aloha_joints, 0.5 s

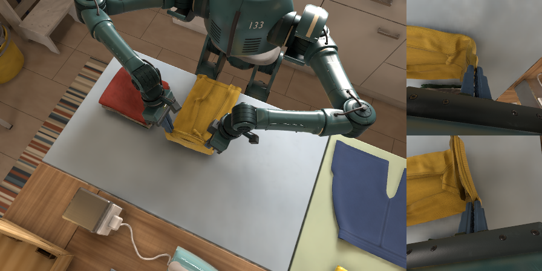R joints 106 39 -99 105 -78 65 -27, 475 -72 114, 17 34 -92, 98 1 18, 3. L joints 99 39 -91 106 -83 70 -25, 468 70 112, 16 -35 -92, 98 -1 18, 4. Torso joints 331. Base. Camera 774 167 978, -35 -14 -93, -42 91 2
[1.730, 0.688, -1.582, 1.857, -1.445, 1.227, -0.436, 0.04, 1.856, 0.672, -1.736, 1.831, -1.363, 1.136, -0.471, 0.03, 0.331, 0.000, 0.000, 0.000]

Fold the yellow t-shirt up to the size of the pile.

[1.842, 0.746, -1.557, 2.041, -1.449, 1.252, -0.296, 0.01, 1.975, 0.738, -1.716, 2.015, -1.380, 1.148, -0.337, 0.00, 0.331, 0.000, 0.000, 0.000]
